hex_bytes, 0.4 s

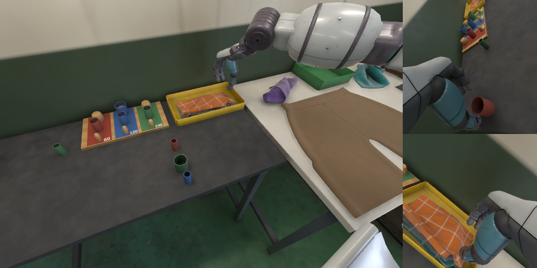R 98 402 645, 0 100 0, -53 0 85, 52, tips 21 22 153, 30 94 154, 6 94 154. L -729 440 294, -17 97 18, -71 1 -71, 59, tips 21 -18 154, 30 -97 155, 6 -98 154. Head -32 49. Camera 530, 0 75 66, 100 0 0

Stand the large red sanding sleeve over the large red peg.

8018008008008008008FC8008008008008008008008008008348048C3800800800813800800800800800800800800800800800
